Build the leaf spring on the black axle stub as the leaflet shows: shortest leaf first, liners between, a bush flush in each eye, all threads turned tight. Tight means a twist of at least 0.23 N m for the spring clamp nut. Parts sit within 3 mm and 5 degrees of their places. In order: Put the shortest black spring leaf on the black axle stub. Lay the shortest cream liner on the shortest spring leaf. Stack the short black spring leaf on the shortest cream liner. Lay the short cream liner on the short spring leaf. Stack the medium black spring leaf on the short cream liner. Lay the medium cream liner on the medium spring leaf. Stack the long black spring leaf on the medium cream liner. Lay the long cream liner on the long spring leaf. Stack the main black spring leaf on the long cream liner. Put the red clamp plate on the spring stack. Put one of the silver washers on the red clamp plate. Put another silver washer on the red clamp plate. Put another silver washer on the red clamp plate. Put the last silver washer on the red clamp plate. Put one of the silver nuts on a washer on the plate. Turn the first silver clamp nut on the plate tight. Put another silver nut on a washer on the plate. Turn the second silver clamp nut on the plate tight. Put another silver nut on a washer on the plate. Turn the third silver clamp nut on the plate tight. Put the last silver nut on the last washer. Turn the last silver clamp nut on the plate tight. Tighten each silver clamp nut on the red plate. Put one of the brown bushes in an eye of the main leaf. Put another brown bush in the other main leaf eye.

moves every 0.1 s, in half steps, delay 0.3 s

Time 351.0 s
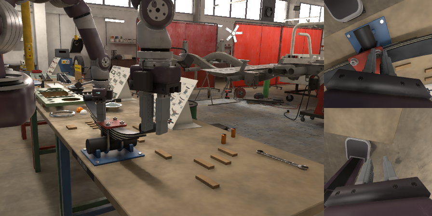C512 R499543389500600501579500439028e461427383 L443572529500600500510500600016e417456502

L500500500502612499500
L499500498502610499500
L499500498499612498500
L499500498499604498500
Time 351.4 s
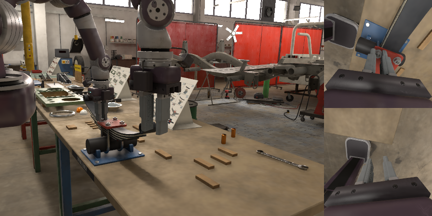C512 R499543389500600501579500439028e461427383 L443572529500600500579500562016e417456502

L499498498500568500500
L499498498502526499500
hold
hold
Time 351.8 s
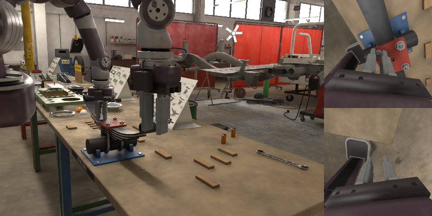C512 R499543389500600501579500439028e461427383 L443572529500600500599500488016e417456502

L499498498500500500510
L499498498500500500508
hold
hold
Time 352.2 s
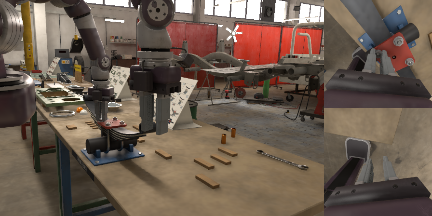C512 R499543389500600501579500439028e461427383 L443572529500600501597500477016e417456502

L499500498500492500500
L499500498500456500500
L499498498500414500500
L498498501500392500500
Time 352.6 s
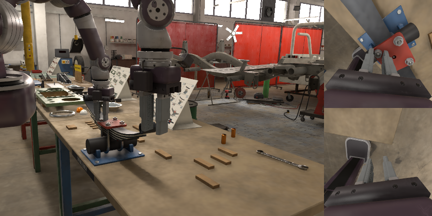C512 R499543389500600501579500439028e461427383 L443572529500600501597500477024e417456502

L498498501500390500500
L499498498500388500500
L499498498500388500500
L499498498500388500500
